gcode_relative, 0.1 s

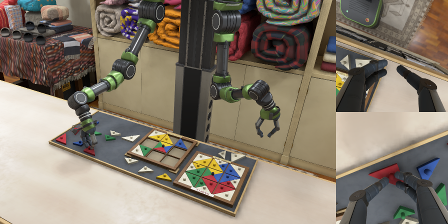R 697 -213 943, 0 0 -100, -28 -96 0, 13, tips 0 -15 146, 12 14 147, -12 15 146. L 299 551 1038, 0 0 -100, -28 96 0, 20, tips 0 19 146, 12 -18 146, -12 -18 146. Base. Camera 1616 678 1809, -79 -40 -48, -46 89 3

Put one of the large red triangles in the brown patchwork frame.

T1 G91 G1 X0.0 Y0.0 Z0.0 A0.0 B0.0 C0.0 S4.0
T1 M100 (thumb) 0.0 1.8 0.0
T1 M100 (index) 0.0 -2.1 -0.5
T1 M100 (middle) 0.0 -1.4 0.0
T2 G91 G1 X0.0 Y0.0 Z0.0 A0.0 B0.0 C0.0 S20.1
